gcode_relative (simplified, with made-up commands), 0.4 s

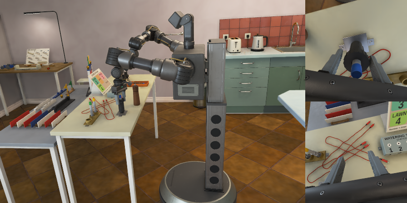R 610 -197 223, 68 8 -73, 12 -99 0, 54. L 519 6 92, 0 0 -100, 37 93 0, 61. Base. Camera -52 1531 682, 21 -91 -35, -98 -20 -6

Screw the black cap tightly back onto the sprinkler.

T2 G91 G1 X-0.1 Y0.4 Z0.6 A0.0 B-0.2 C0.8 S36.6
